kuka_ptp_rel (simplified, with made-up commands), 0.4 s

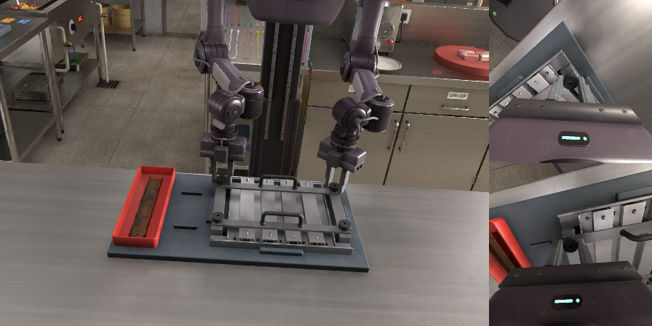R joints 4 1 -24 88 72 -93 137, 423 -166 67, 0 0 -100, 10 99 0, 29. L joints 4 -3 -1 87 -72 -93 -147, 421 133 68, 0 0 -100, 65 76 0, 28. Torso joints 905. Base. Camera 1433 -131 739, -85 2 -52, -2 100 7

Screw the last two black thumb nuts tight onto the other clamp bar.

R: PTP_REL {A1 -3.86, A2 0.82, A3 3.14, A4 4.24, A5 -21.90, A6 0.31, A7 -29.97}
R: GRIP(43.6)
L: PTP_REL {A1 -4.21, A2 0.95, A3 -2.86, A4 4.71, A5 21.71, A6 0.79, A7 30.01}
L: GRIP(39.1)
